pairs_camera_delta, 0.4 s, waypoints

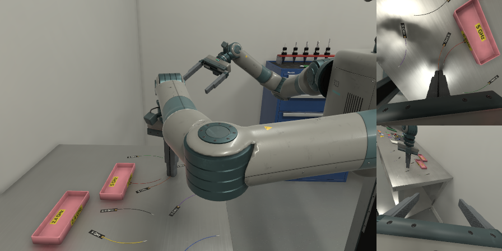R 34 -184 1152, -69 65 -33, -70 -47 53, 128. L -49 138 784, 0 93 36, -91 -15 38, 1. Camera 425, 0 -93 -36

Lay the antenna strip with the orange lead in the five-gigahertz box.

R: position x=+0 y=+0 z=+0 rotation rx=+0.1 ry=+0.0 rz=+0.0 | L: position x=-5 y=-32 z=-20 rotation rx=-2.5 ry=+5.4 rz=+8.9 grip=+4
